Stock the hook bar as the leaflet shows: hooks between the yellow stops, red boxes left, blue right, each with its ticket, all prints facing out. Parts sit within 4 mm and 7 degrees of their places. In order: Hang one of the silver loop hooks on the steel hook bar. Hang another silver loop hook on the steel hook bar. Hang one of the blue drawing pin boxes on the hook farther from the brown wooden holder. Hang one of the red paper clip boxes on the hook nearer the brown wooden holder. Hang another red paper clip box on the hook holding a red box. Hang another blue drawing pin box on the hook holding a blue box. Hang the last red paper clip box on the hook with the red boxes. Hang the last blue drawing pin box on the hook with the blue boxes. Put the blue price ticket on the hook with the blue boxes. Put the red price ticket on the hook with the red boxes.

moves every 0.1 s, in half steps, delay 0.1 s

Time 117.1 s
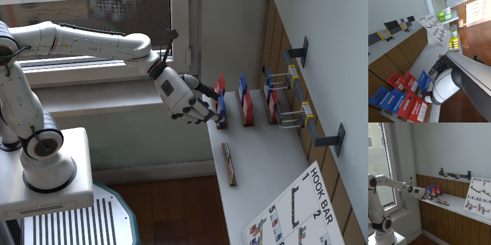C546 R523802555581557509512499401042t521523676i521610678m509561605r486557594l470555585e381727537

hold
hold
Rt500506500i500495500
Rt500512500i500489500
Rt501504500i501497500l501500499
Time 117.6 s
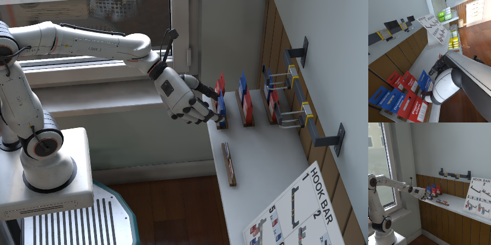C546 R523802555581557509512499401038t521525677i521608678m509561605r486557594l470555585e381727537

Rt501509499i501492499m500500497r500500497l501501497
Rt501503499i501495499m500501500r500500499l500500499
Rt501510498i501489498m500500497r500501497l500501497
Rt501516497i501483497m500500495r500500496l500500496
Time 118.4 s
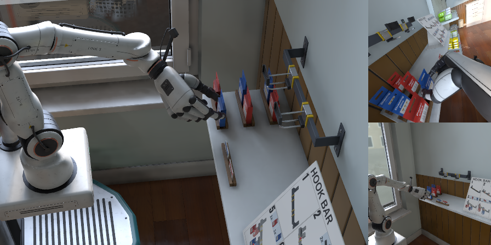C546 R523800555581557509512499401029t521531676i521601678m509562598r486557587l470557578e381727536

R486416498m500500496r500501496l500501497
R483404493m500500496r499501496l500501497
R483400483m500500496r499501496l500501497
R499416460
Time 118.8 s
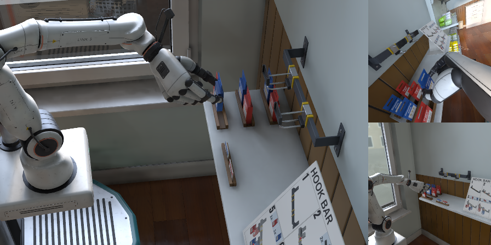C546 R520782554581557509512499401029t521531676i521601678m509562592r486559582l470558574e374729532

R524442430m500502498r500502498l500501498
R544470409
R551484401
R553492402
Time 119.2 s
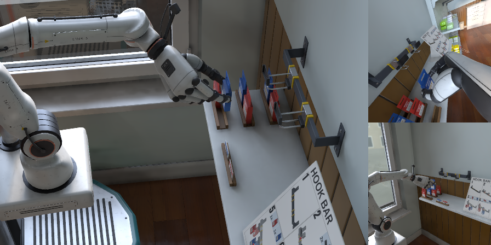C546 R527770539581558510512500401030t521531676i521601678m509564590r486560580l469559572e369730534

R552494400498502497500
R552494400
R552494403
R551496406
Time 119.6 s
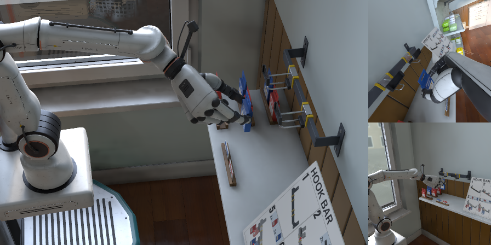C546 R539769517581558511513500401030t521531676i521601678m509564590r486560580l469559572e375728541

R546496409
R538498422
R528500439
R517500461
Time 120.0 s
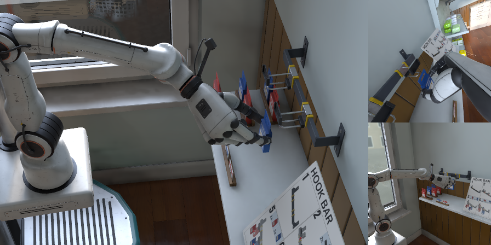C546 R549768500581558511513500401030t521531676i521601678m509564590r486560580l469559572e387727543

R506500484
R500500497
hold
R500500500499502498500
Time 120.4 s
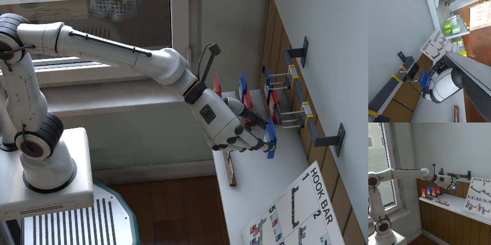C546 R550768496581557510512500401030t521531676i521601678m509564590r486560580l469559572e390726542

hold
hold
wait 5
R498498501
hold
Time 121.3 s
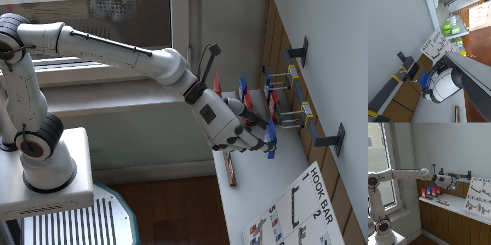C546 R550768496582557509511499401030t521531676i521601678m509564590r486560580l469559572e390726542

hold
hold
R507500510500502497500
R515502519501504494500
R520504515
